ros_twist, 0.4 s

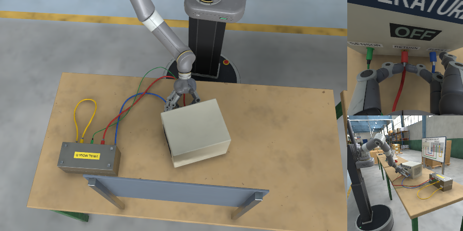R 564 -24 912, 61 13 -78, 40 -90 17, 3, tips 0 -15 159, 30 95 176, 0 11 162, -30 95 176. Base. Camera 1248 94 2408, -39 -10 -91, -19 98 -3

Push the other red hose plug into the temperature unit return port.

twist: {linear: {x: 0.016, y: 0.008, z: 0.003}, angular: {x: 0.00, y: -0.01, z: -0.01}}
gripper: {position: 0.000}
thumb: {thumb_x: 0.000, thumb_y: 0.003, thumb_z: -0.003}
index: {index_x: 0.000, index_y: 0.000, index_z: 0.000}
middle: {middle_x: 0.000, middle_y: -0.005, middle_z: -0.005}
ring: {ring_x: 0.000, ring_y: 0.000, ring_z: 0.000}
cmd_vel: {linear: {x: 0.000, y: 0.000}, angular: {z: 0.000}}
